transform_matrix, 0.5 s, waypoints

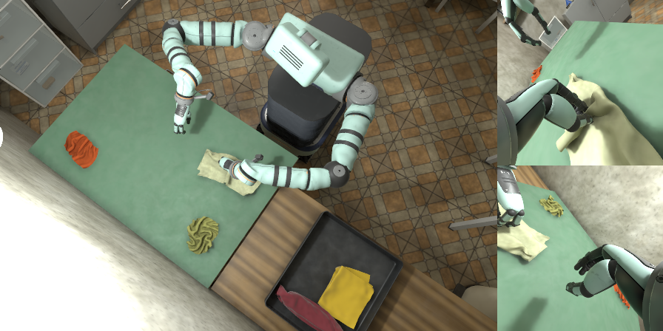R 605 -244 124, 6 1 -100, 99 13 6, 26, tips 12 20 105, 18 59 106, 4 58 105. L 625 -46 17, 0 -2 -100, -9 100 -2, 1, tips 13 -23 104, 18 -37 104, 4 -36 104. Base. Camera 823 202 1245, -20 -15 -97, -57 82 -1
right matrix: -0.134 0.989 0.055 0.605 0.991 0.134 0.007 -0.244 -0.001 0.056 -0.998 0.124; gripper: 0.026; thumb: 0.012 0.020 0.105; index: 0.018 0.059 0.106; middle: 0.004 0.058 0.105
left matrix: -0.996 -0.091 0.003 0.625 -0.091 0.996 -0.017 -0.046 -0.002 -0.017 -1.000 0.017; gripper: 0.001; thumb: 0.013 -0.023 0.104; index: 0.018 -0.037 0.104; middle: 0.004 -0.036 0.104
base: 0.000 0.000 0.000

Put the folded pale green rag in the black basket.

right matrix: -0.134 0.989 0.055 0.606 0.991 0.134 0.006 -0.244 -0.002 0.055 -0.998 0.124; thumb: 0.013 0.019 0.105
left matrix: -0.987 -0.163 0.008 0.623 -0.163 0.986 -0.024 -0.015 -0.004 -0.025 -1.000 0.158; gripper: 0.000; thumb: 0.017 -0.058 0.088; index: 0.014 -0.017 0.091; middle: 0.005 -0.027 0.098
